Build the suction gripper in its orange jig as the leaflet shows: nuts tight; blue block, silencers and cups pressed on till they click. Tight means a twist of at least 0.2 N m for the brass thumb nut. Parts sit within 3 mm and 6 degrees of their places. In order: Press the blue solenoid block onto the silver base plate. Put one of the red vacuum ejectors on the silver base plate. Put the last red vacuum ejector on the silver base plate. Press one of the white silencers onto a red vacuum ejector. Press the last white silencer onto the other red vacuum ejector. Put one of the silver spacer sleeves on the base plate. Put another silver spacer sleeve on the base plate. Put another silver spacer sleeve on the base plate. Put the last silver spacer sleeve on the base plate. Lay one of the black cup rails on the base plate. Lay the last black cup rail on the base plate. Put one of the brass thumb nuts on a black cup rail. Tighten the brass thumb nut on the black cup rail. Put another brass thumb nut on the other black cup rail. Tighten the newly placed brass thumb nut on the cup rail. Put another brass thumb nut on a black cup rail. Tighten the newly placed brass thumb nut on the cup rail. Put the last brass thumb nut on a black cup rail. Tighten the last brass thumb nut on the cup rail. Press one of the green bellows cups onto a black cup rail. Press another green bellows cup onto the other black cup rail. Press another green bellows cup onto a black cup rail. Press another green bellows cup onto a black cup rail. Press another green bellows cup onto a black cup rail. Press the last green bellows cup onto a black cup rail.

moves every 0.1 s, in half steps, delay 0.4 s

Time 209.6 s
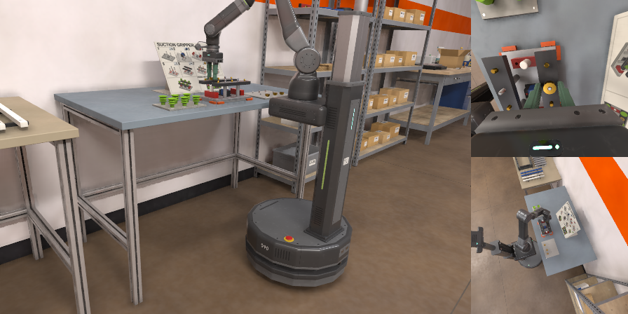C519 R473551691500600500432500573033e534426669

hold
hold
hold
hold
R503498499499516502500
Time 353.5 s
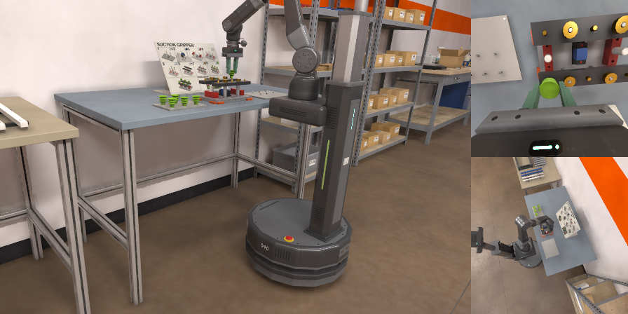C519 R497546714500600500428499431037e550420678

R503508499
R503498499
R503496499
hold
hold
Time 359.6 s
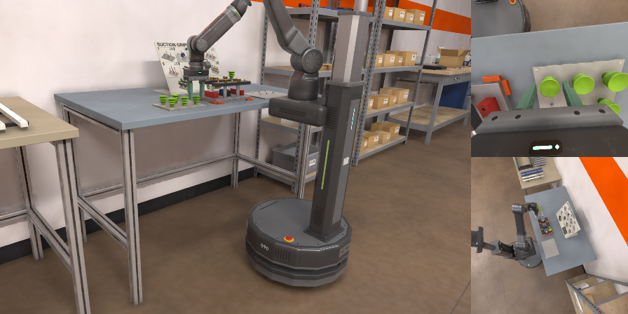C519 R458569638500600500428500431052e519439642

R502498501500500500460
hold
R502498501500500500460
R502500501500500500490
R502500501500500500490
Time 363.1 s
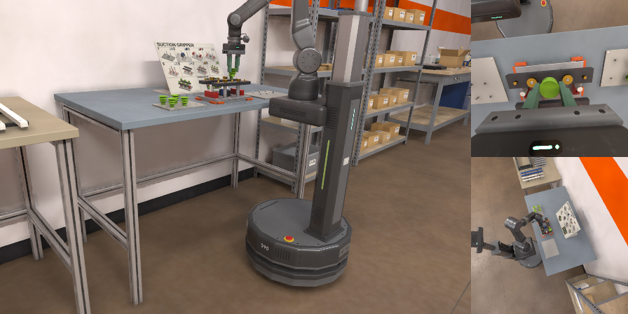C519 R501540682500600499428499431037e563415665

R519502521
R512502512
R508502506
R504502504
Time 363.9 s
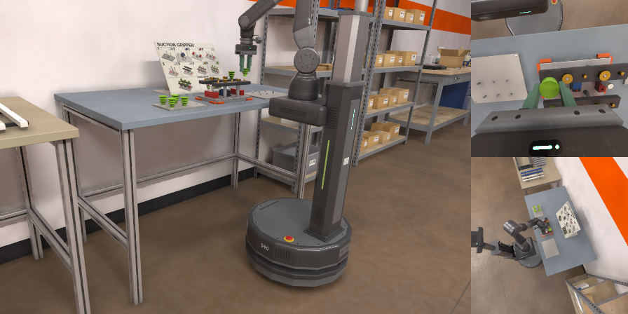C519 R515541696500600500428500431037e570414668

hold
hold
hold
R502504501
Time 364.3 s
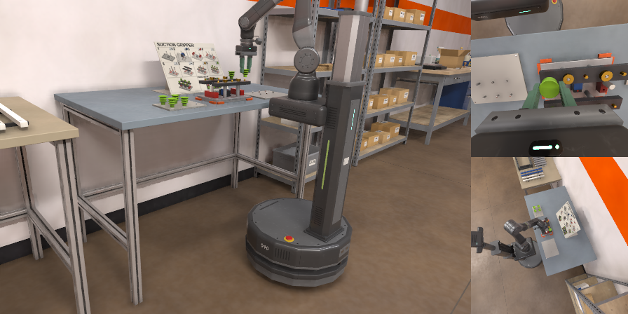C519 R515542697500600500428500431037e569414668

R501508503
R501510503
R500512500
R500516500
R502518501500498500500
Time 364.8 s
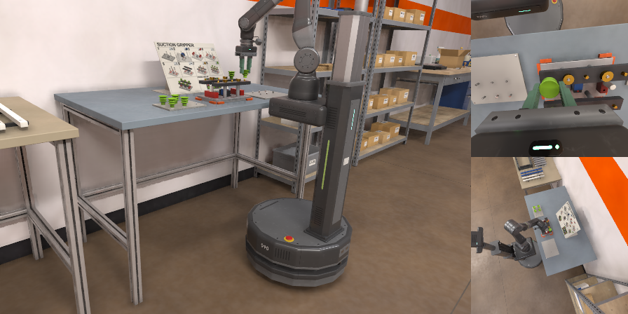C519 R515543697500600500428500431037e568414668

R502522501
R502524501
R502520501
R503516499
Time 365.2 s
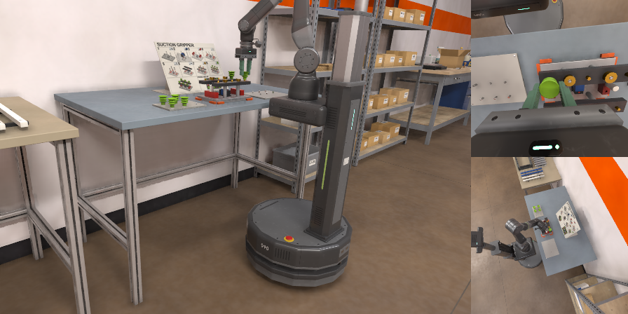C519 R514546697500600500428500431037e565415669

R503506499
R503498499
R503496499
hold
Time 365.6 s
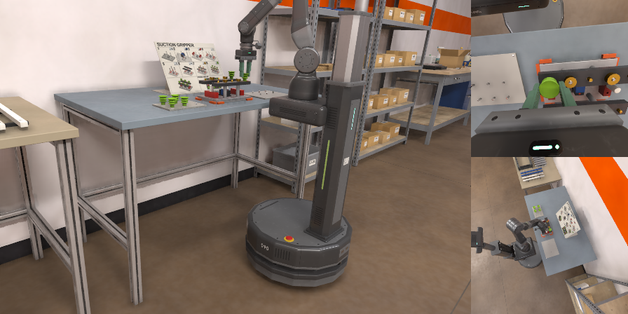C519 R514547697500600500428500430037e563415670

hold
R502500501
hold
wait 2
R503500499500500500515
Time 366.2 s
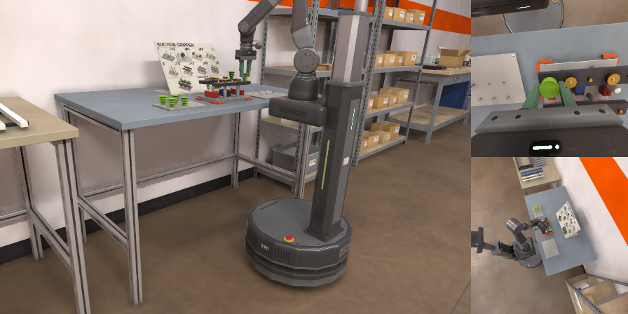C519 R514547697500600500428500430037e564415669

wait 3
R500498500
hold
R500490500
R502464501
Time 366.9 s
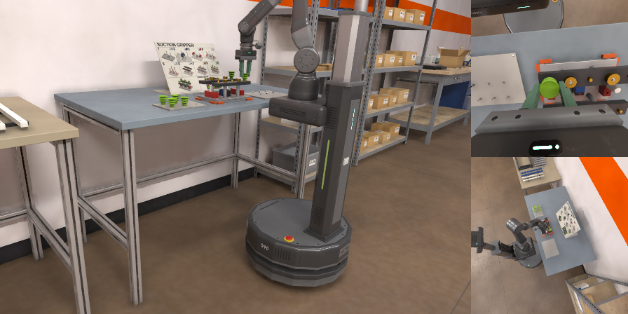C519 R515547697500600500428500430047e564415669

R499450497
R489462490
R474482480
R457496470
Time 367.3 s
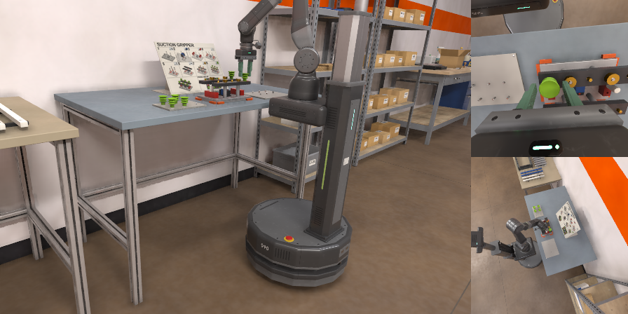C519 R514546697500600500428500430052e565415669

R443506458
R431510450
R423510444
R420510440
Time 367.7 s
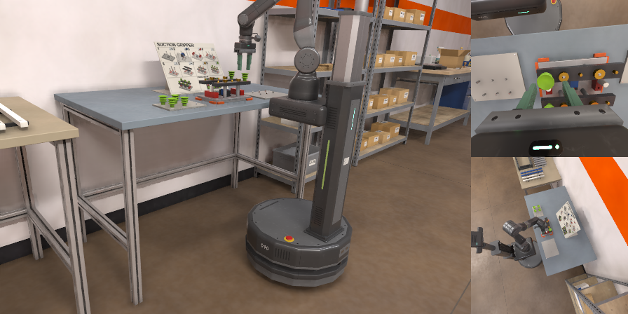C519 R512539695500600500428500430052e571414667

R420512440
R419512442
R419512442
R420512440
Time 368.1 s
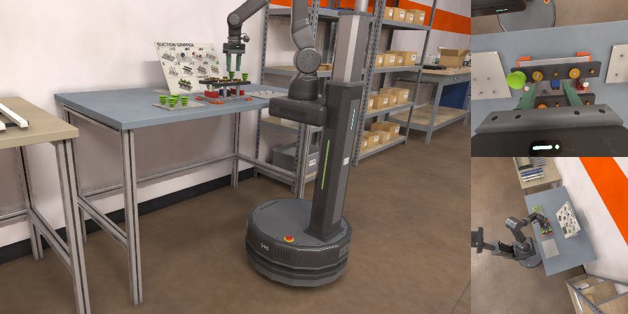C519 R497540684500600500428500430052e560416666

R420512440
R419512442
R421512443
R421512443
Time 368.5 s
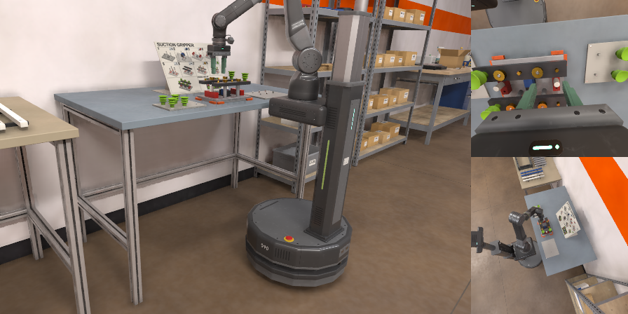C519 R479543671500600500428501430052e546420661

R423514444
R427516446
R435518450
R443522458
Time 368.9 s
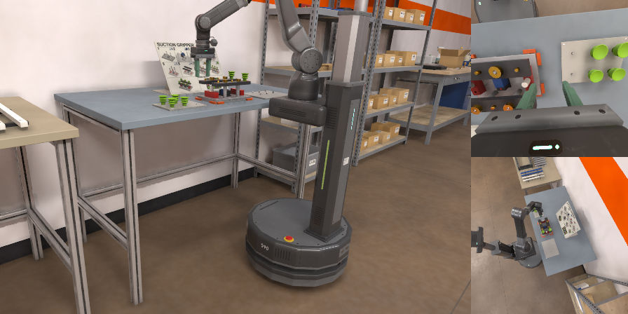C519 R461546658500600500428501430052e532427655

R453526465
R464528473
R476528481
R484528488
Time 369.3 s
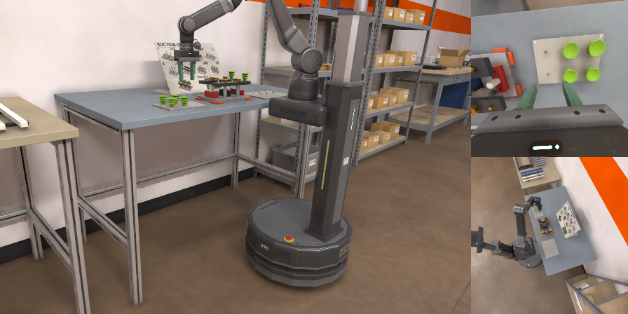C519 R445550646500600500428501430052e520436648

R491526491
R496518496
R499510497
hold
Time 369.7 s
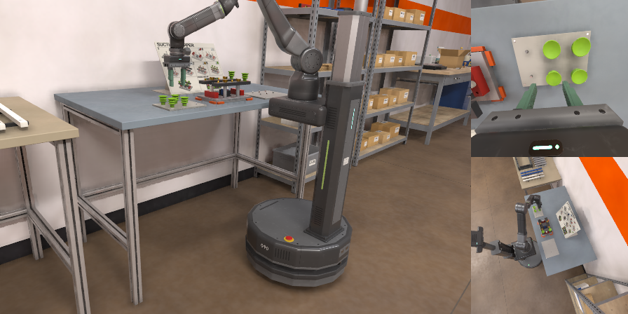C519 R436556640500600500428500430052e512444644

R502502501
R502500501
hold
hold
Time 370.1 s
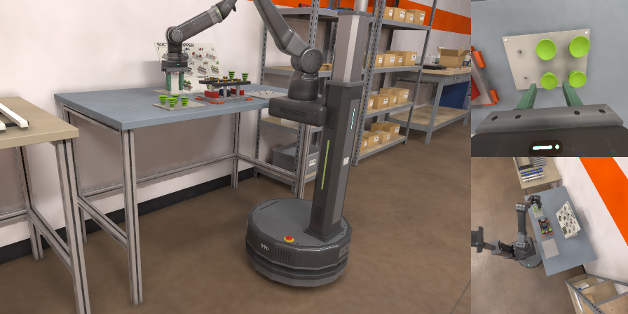C519 R435560639500600500428500430052e510447643

R502520501
R503540504
R501542503500502500500
R501526503
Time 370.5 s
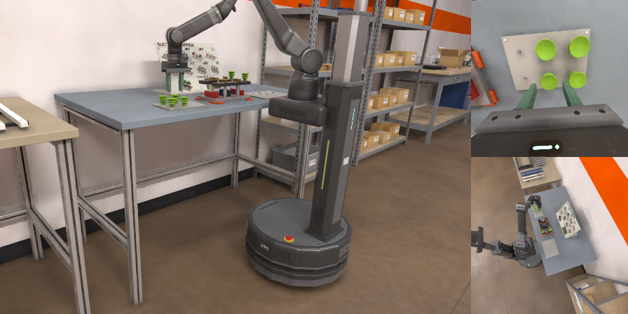C519 R435561639500600500428500430052e509447643

R502512501
hold
hold
hold
